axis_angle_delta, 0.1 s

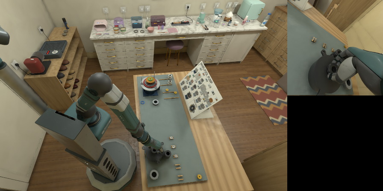R 69 -447 964, -6 -1 -100, 7 -100 0, 33, tips 13 23 124, 21 70 126, 4 72 125. Base. Camera -246 -501 1921, 58 24 -78, 37 -93 0

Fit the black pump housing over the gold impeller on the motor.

position: -0.2 0.0 0.0; rotation: 0.02 -0.57 -0.82 8.5; gripper: 1.9; thumb: 0.4 2.5 -0.8; index: -0.1 -1.7 -0.5; middle: 0.1 -0.9 -0.3
base: 0.0 0.0 0.0
